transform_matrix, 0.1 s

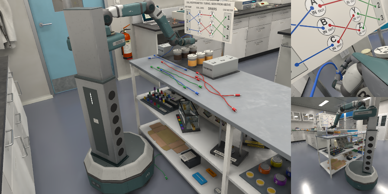R 805 -252 934, 90 28 -34, 31 -95 3, 2, tips 20 34 106, 18 57 108, 6 45 63. Base. Camera -1040 -1136 1437, 71 55 -44, 58 -81 -8
matrix: 0.317 0.305 0.898 0.805 0.134 -0.952 0.276 -0.252 0.939 0.033 -0.343 0.934; gripper: 0.002; thumb: 0.020 0.034 0.106; index: 0.018 0.057 0.108; middle: 0.006 0.045 0.063
base: 0.000 0.000 0.000

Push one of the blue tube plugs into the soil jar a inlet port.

matrix: 0.318 0.307 0.897 0.805 0.137 -0.951 0.277 -0.252 0.938 0.035 -0.345 0.927; gripper: 0.000; thumb: 0.021 0.041 0.103; index: 0.020 0.050 0.104
